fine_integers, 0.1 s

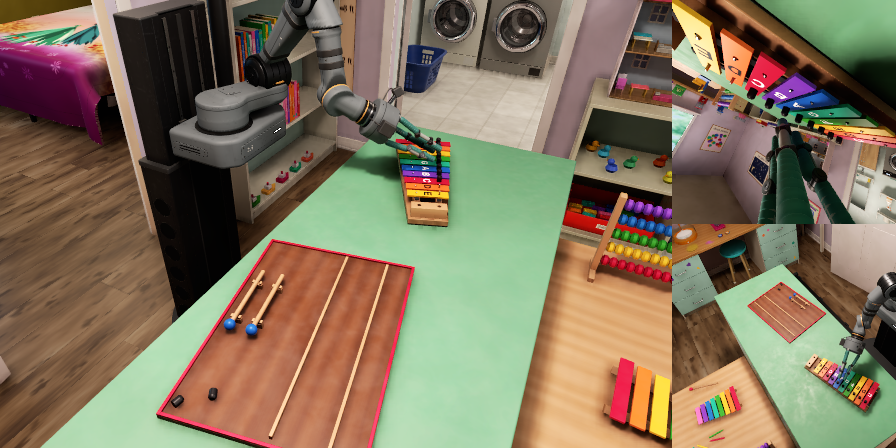R 588 189 90, 75 43 -50, -57 6 -82, 21. Base. Camera 877 -945 665, -36 73 -58, 89 46 2
58797,18938,8993,-16225,13662,-4260,2069,0,0,0

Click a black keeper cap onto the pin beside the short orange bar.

59359,13265,8693,-16070,15204,-3280,2070,-2,-6,0
